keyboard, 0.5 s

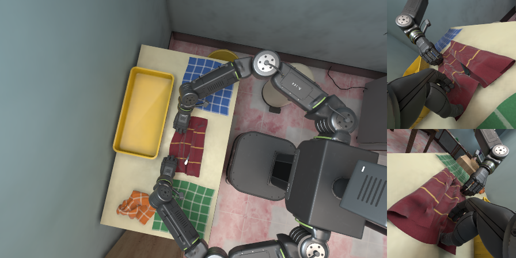R -41 982 99, -4 100 -1, -27 -2 -96, 37, tips 14 14 105, 18 64 105, 3 64 106, -10 65 102, -23 67 92. L -95 982 -92, -3 100 3, -23 3 -97, 38, tips 14 -14 104, 17 -65 105, 3 -65 106, -11 -65 103, -23 -67 92. Base. Camera 995, 0 100 8, 100 0 0

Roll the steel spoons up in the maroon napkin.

R> a12 r11 w3 thumb -3 1 -1 L> a7 r11 w1 thumb -3 -1 0
